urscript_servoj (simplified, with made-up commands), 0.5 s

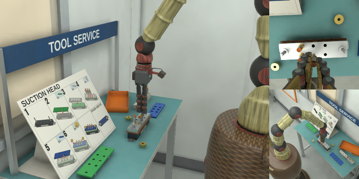R joints 7 7 39 101 0 34 -14, 510 -61 110, 0 0 -100, 11 -99 0, 9. Torso joints 251. Base. Camera 45 985 605, 41 -85 -34, -90 -44 3
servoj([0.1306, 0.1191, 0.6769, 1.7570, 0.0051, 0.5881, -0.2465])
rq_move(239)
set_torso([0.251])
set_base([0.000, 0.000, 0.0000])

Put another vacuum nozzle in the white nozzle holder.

servoj([0.2705, 0.1922, 0.5984, 1.6280, 0.0024, 0.7270, -0.3839])
rq_move(255)
set_base([0.000, 0.000, -0.0002])
